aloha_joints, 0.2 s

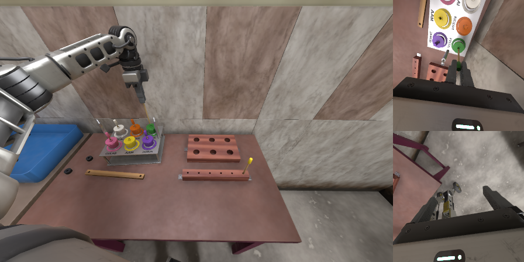R joints 105 101 -94 129 -85 101 -132, 270 -400 1053, 0 0 -100, -34 -94 0, 110. L joints 90 51 -78 69 -94 101 -50, 528 378 1068, 0 0 -100, 92 39 0, 10. Torso joints 463. Base. Camera 120 23 1342, 70 21 -68, 28 -96 0
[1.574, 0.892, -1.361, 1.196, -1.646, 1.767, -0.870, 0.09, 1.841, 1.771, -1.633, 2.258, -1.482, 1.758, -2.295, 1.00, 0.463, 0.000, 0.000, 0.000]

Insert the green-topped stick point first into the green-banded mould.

[1.552, 0.904, -1.359, 1.212, -1.646, 1.739, -0.865, 0.00, 1.841, 1.771, -1.633, 2.258, -1.482, 1.758, -2.295, 1.00, 0.463, 0.000, 0.000, 0.000]
